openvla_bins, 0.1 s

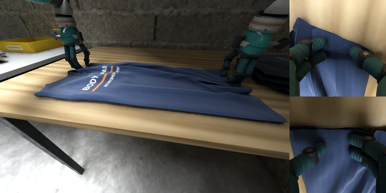R 308 -75 361, 1 68 73, -15 72 -67, 32, tips 0 -26 145, 12 23 146, -12 24 146. L -292 -148 456, 0 80 60, 16 -59 79, 34, tips 0 26 145, 12 -25 147, -12 -25 147. Base. Head 5 38. Camera 184, 0 -79 -61

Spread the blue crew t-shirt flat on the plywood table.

128 129 127 128 128 128 72 128 128 128 128 128 128 128 128 128 128 128 128 128 128 128 69 128 128 128 128 128 128 128 128 128 128 128 128 128 128
